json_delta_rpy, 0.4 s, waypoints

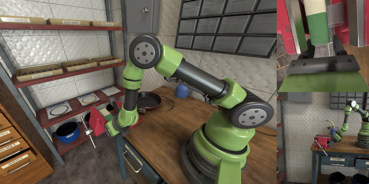R 352 122 58, 61 -8 -79, -13 -99 0, 55. Camera 58 310 432, 56 -67 -49, -77 -64 0

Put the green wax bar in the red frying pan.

{"arm": {"position": {"x": 0.0, "y": 0.1, "z": 0.0}, "grip": 0.35}}
